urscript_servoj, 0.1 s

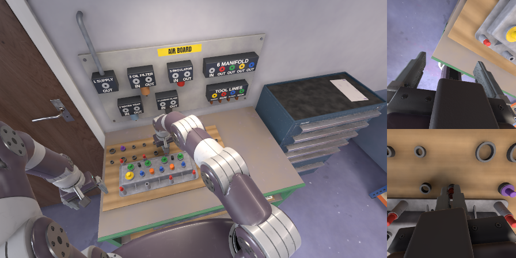R joints -20 74 11 49 -2 39 10, 593 1 47, 13 2 -99, 21 -98 1, 11. L joints 21 10 42 106 0 22 0, 347 299 167, 0 0 -100, 36 -93 0, 94. Torso joints 782. Base. Camera 19 -16 854, 63 -15 -76, -23 -97 0
servoj([-0.3510, 1.2851, 0.1908, 0.8477, -0.0365, 0.6894, 0.1667]) # right
rq_move(226) # right
servoj([0.3638, 0.1742, 0.7391, 1.8531, -0.0030, 0.3772, 0.0020]) # left
rq_move(1) # left
set_torso([0.782])
set_base([0.000, 0.000, 0.0000])

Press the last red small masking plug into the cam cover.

servoj([-0.3727, 1.1404, 0.2276, 0.9601, -0.0489, 0.6878, 0.2324]) # right
rq_move(255) # right
servoj([0.3648, 0.1727, 0.7397, 1.8548, -0.0023, 0.3760, 0.0003]) # left
